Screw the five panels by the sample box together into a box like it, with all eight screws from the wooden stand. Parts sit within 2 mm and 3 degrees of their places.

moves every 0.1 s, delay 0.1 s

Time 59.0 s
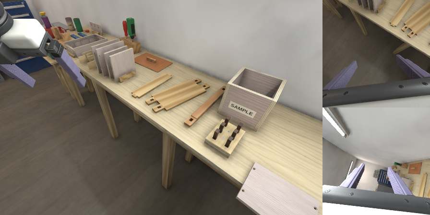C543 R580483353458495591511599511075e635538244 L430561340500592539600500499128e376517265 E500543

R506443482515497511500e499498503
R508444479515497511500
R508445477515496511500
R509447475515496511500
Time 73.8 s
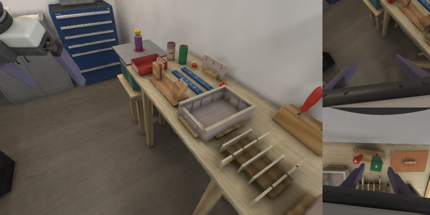C543 R642564334500600500537500407075e589494282 L430560340500592539600500499128e376517265 E500543

hold
hold
R500510499
R500522499
R501529500
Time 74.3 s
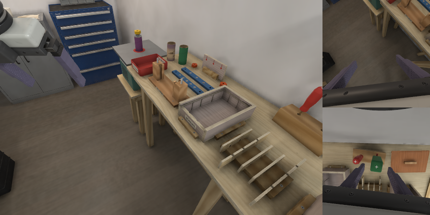C543 R642566334500600500537500407075e588494282 L430560340500592539600500499128e376517266 E500543

R501531501
R500532500
R500533500
R500532500
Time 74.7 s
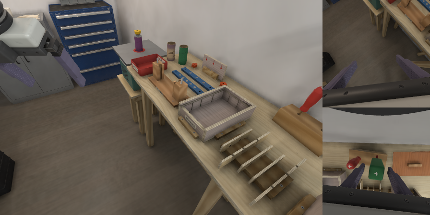C543 R642580334500600500537500407075e588497284 L430560340500592539600500499128e376517265 E500543

R500530500
R500524500
R500517500
R500508500
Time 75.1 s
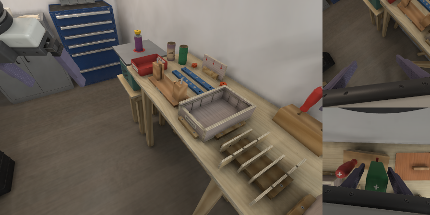C543 R642591334500600500537500407075e589502287 L430560340500592539600500499128e376517265 E500543

hold
R500500500
hold
R501500500500500500460
R501500500500500500460
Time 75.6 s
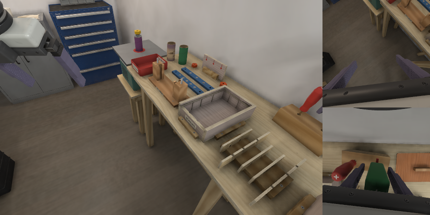C543 R642595334500600500537500407075e589502287 L430560340500592539600500499128e376517265 E500543

R500500500500500500460
R500500500500500500460
R500500500500500500460
R500500500500500500490
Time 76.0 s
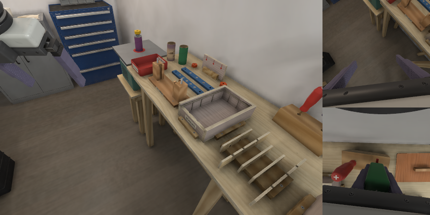C543 R642595334500600500537500407042e589503287 L430560340500592539600500499128e376517265 E500543

R500498500500500500490
R500488500500500500490
R500475500
R500466500
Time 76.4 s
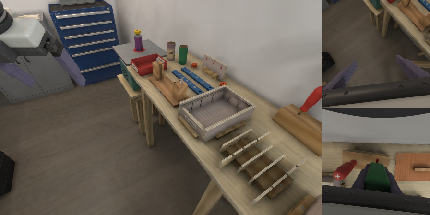C543 R642592334500600500537500407042e589502287 L430560340500592539600500499128e376517265 E500543

R499462500500499500500e502486491
R497463500500499501500
R492464499501500502500
R478467496501501504500
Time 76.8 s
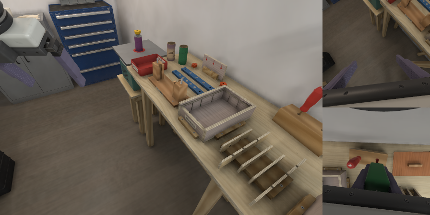C543 R642576334499600500538501407042e589496283 L430560340500592539600500499128e376517265 E500543

R463468494502501506500
R457469493502501507500
R455470493502502508500
R456471493503502509500
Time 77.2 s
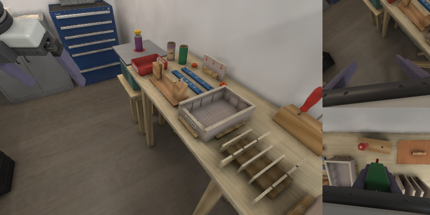C543 R628564332492600504536506407042e581485277 L430560340500592539600500499128e376517265 E500543

R456470493503501508500
R455469493502501508500e474483486
R455470493502501508500e469489491
R456470493503501508500e469490490
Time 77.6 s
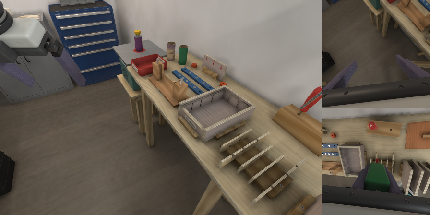C543 R609551329480598508532515407042e571476270 L430560340500592539600500499128e376517266 E500543

R457470493503501508500e471492489
R459471493502501508500e473493490
R463474494502501507500e479494488
R472480496501501505500e487494488
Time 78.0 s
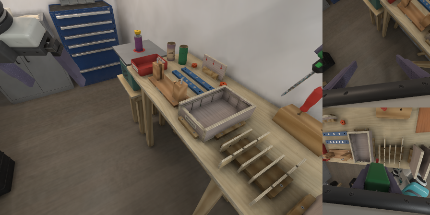C543 R588537326468594514528523407042e557472265 L430560340500592539600500499128e376517265 E500543

R481487497501501504500e493496492
R491493499
hold
hold
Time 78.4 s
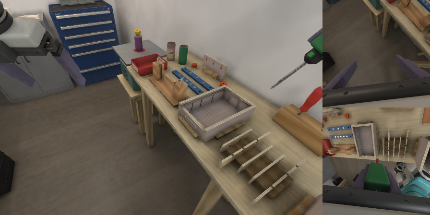C543 R581532325464592516526526407042e552470261 L430560340500592539600500499128e376517265 E500543

hold
B499500499
B495500493
B488500482
B479501469
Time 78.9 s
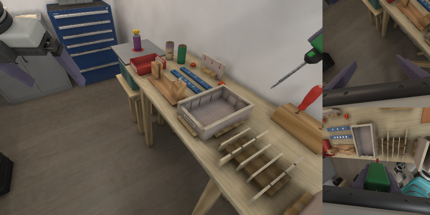C543 R581532325464592515526526407042e552470262 L430561340500592539600500499128e376517265 E500543

R502498497 B471501457
L501499499 B465501446
B460502437
R501499499 L501499500 B455503431
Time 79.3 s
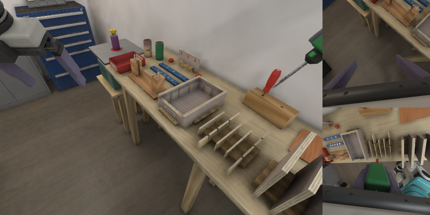C543 R581532325464592515526526407042e553470261 L430561340500592539600500499128e376517265 E500543

L500499499 B453503428
B452503426
L500500500 B453504427
B455504431
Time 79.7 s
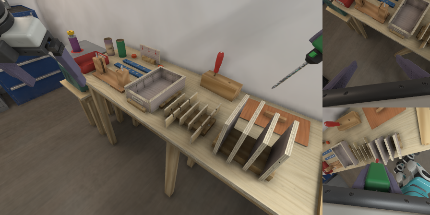C543 R581532325464592516526526407042e553470261 L431560340500592539600500499128e376517266 E500543

B459503436
B464502444
B470501454
L499501500 B478500465
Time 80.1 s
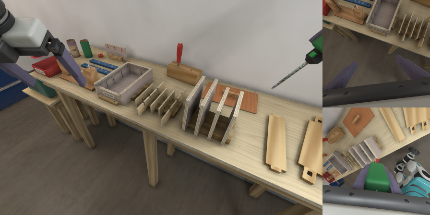C543 R581532325464592516526526407042e552470264 L431560341500592539600500499128e375517266 E500543

R498500501 L498501500 B486500478
R498500502 B494500491
L498501501
hold
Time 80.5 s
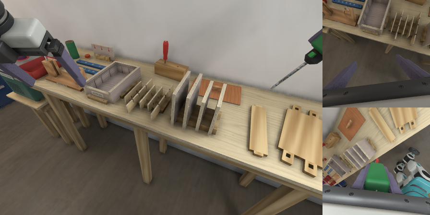C543 R581532325464592516526526407042e552470261 L430560340500592539600500499128e376517266 E500543

hold
hold
L514496497497495494460
L529492495494490486460
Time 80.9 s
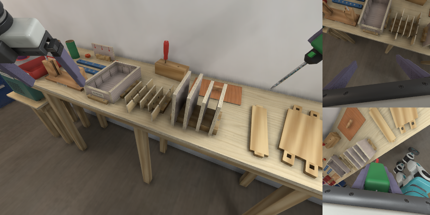C543 R581532325464592515526526407042e553470261 L431560340501592538600499500128e376517266 E500543

L541488493491487480460
L549486491489484477500
L552486491487482476460e511496513
L551486492486482475460e509497510
